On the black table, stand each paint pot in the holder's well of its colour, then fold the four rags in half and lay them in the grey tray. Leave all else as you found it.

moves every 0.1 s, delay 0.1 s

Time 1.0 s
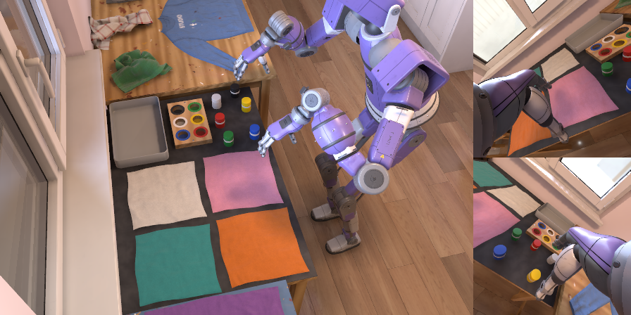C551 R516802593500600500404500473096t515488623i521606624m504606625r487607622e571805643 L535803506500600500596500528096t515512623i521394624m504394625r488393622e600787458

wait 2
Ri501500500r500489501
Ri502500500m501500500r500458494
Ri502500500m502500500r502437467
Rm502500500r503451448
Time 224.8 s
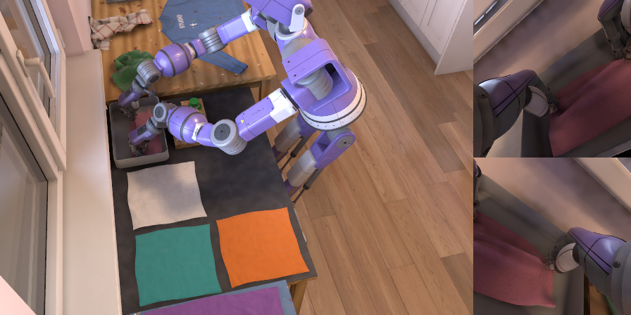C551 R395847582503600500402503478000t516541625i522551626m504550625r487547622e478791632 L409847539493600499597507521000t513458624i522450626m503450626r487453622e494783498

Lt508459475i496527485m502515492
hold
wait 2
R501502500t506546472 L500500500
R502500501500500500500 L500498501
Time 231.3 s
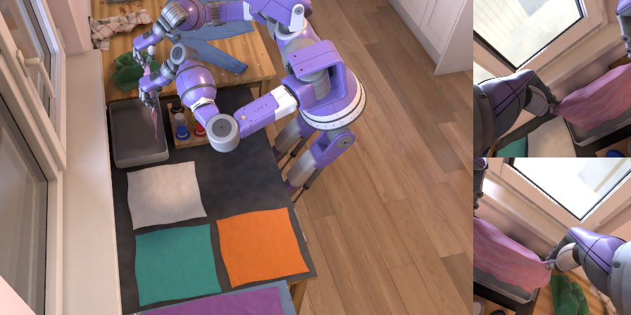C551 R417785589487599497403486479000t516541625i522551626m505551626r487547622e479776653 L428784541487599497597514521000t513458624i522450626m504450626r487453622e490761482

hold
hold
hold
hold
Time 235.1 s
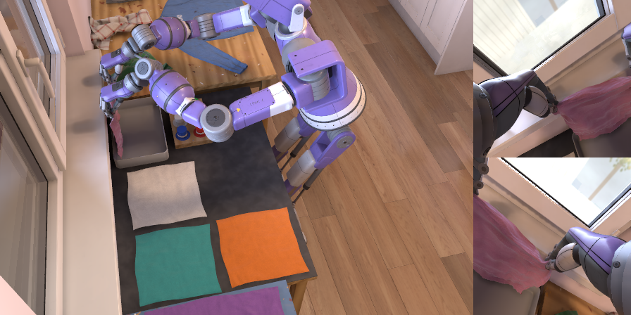C551 R385800581475597495406474479000t516541625i522551626m505551626r487547622e474781638 L395790534475597495594526520000t513458624i522450626m504451626r487453622e487761491

R517516504500500499500 L517516504500500499500
R519515504 L519514504
R518515505501500498500 L519515504500500498500
R517515504 L517516504i496527485
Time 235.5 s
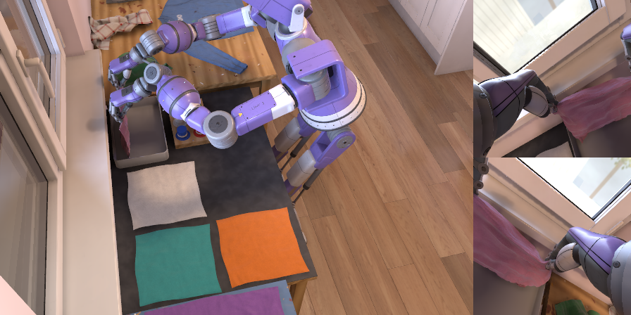C551 R391806582476597495405475479000t516541625i522551626m505551626r487547622e477784641 L401796535476597495595525520000t513458624i522450626m504451626r487453622e489764488

R517516504500500498500 L516517503501500498500
R516516504500500498500 L516517503501500498500
R516517504500500498500 L517516504501500497500
R517517504501500498500 L517517504
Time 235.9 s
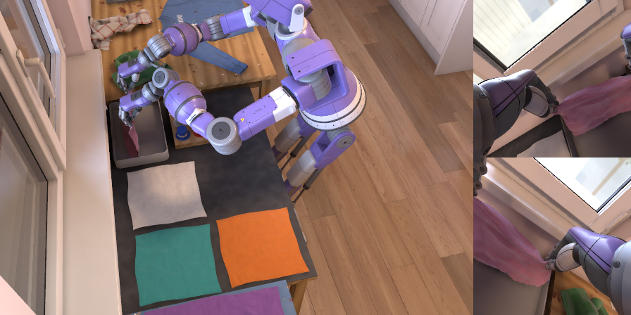C551 R399814584479598495405478479000t516541625i522551626m505551626r487547622e483788646 L409803537479598496595522521000t513458624i522450626m504451626r487453622e492770486

R516517504501500497500 L516517503500500498500
R516517503e509502509 L516518503500500498500
R516517503500500498500e509502510 L516517504500500497500
R516517504500500498500e510504509 L516517504500500497500e505506496
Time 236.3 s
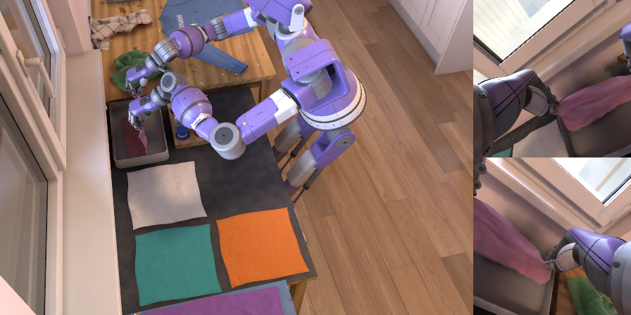C551 R406820586482598496404481479000t516541625i522551626m505551626r487547622e487789650 L416810538482598496596519521000t513458624i522450626m504450626r487453622e494774484

R516517504501500497500 L516516504
R516517504 L516516503501500498500
R515515503500500498500 L515516503501500498500
R514514503500499498500 L513514503501500498500
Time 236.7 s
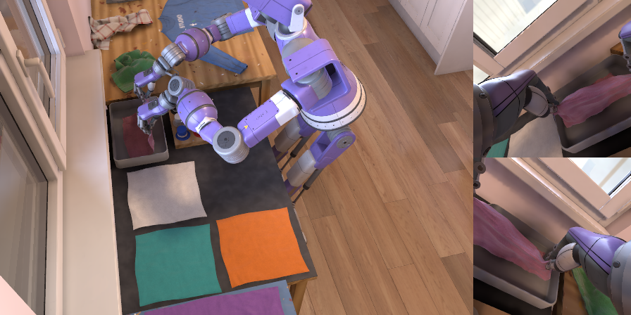C551 R412827587484599497404484479000t516541625i522551626m505551626r487547622e490791652 L422816539484599497596516521000t513458624i522450626m504450626r487453622e496776483

R511511503 L511511502500500498500
R507508502500500499500 L507507501
R504505501 L504505501
hold
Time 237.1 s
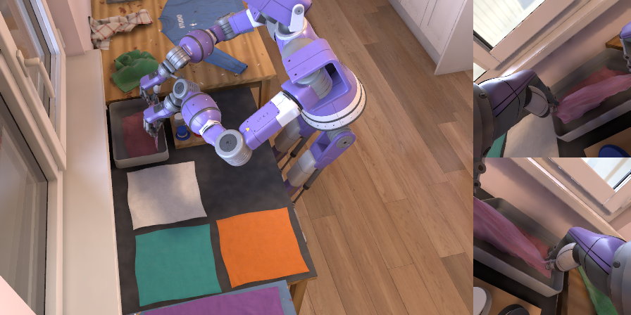C551 R416831588486599497403486479000t516541625i522551626m505551626r487547622e493792654 L426820540486599497597514521000t513458624i522450626m504450626r487453622e498779483

L501501500
hold
L500500500
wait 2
R499500500 L499501500
R498501500501500499500 L497501499500500499500
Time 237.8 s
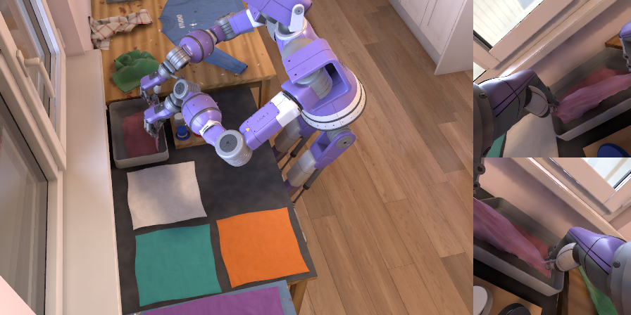C551 R416831588486599497403486479000t516541625i522551626m505551626r487547622e493792654 L426821540486599497597514521000t513458624i522450626m504450626r487453622e498779483

R497501499 L494502499
R495501499500500498500 L490503498501500498500
R493502499500500498500 L487505497501500497500
R490502498501500497500 L485505497501500496500
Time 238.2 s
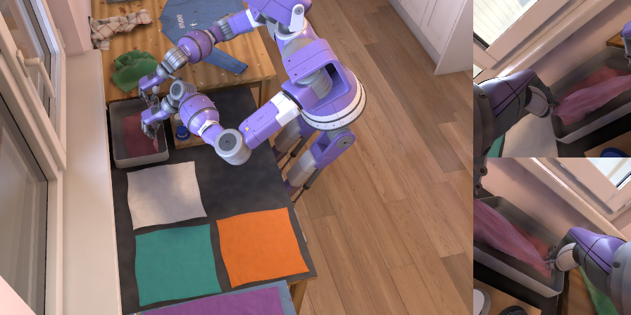C551 R414831588488599497403488479000t516541625i522551626m505551626r487547622e492792653 L423822540489599497597512521000t513458624i522450626m504450626r487453622e497779484

R488504497501500496500 L484506497501500496500
R485504498501500495500 L483507497501500496500e493494508
R484506497501500495500 L483508497501500497500e493494508
R483506497501500495500t506545472 L483509496501500497500
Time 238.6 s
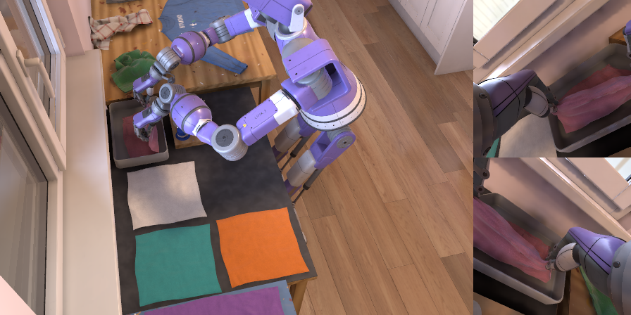C551 R409833587494600499402494479000t516541625i522551626m505551626r487547622e488792649 L417825539495600499598506521000t513458624i522450626m504450626r487453622e495778487

R488505497501500496500 L485511496501500496500
R492502499 L485510497501500496500
R494504499501500498500 L486510497501500497500
R491505499501500497500 L487511497501500497500
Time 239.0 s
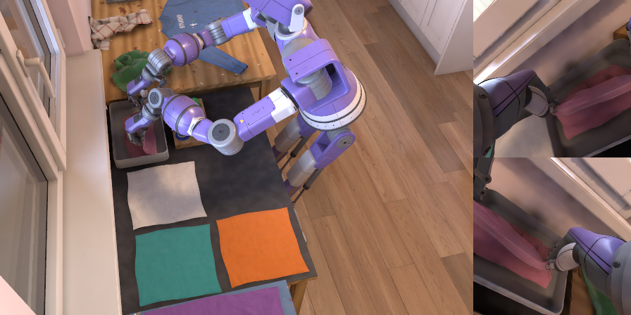C551 R404835586500600500402500479000t516541625i522552626m505551626r487547622e483791643 L410829537501600500598499521000t513458624i522450626m504450626r487453622e492776493

R489507497501500496500 L487513497500500497500
R488508497501500496500 L487513497500500497500
R490509498501500496500 L488514497501500497500
R492507498501500497500 L490514498501500497500
